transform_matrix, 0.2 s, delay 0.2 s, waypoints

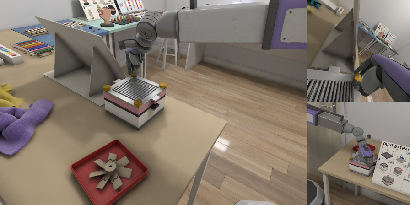R 795 -24 876, 0 0 -100, 84 -54 0, 15, tips 13 33 121, 25 62 123, 5 65 122, -8 29 64, -17 31 56. Base. Camera 391 517 1216, 40 -71 -58, -85 -52 5
matrix: 0.537 0.843 -0.002 0.795 0.843 -0.537 0.000 -0.024 -0.001 -0.002 -1.000 0.876; gripper: 0.015; thumb: 0.013 0.033 0.121; index: 0.025 0.062 0.123; middle: 0.005 0.065 0.122; ring: -0.008 0.029 0.064; little: -0.017 0.031 0.056
base: 0.000 0.000 0.000

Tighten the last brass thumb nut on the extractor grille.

matrix: 0.663 0.749 -0.003 0.796 0.749 -0.663 0.000 -0.025 -0.002 -0.002 -1.000 0.875; gripper: 0.001; thumb: 0.021 0.059 0.109; index: 0.021 0.049 0.119; middle: 0.005 0.052 0.117; ring: -0.008 0.029 0.062; little: -0.016 0.031 0.057
base: 0.000 0.000 0.001
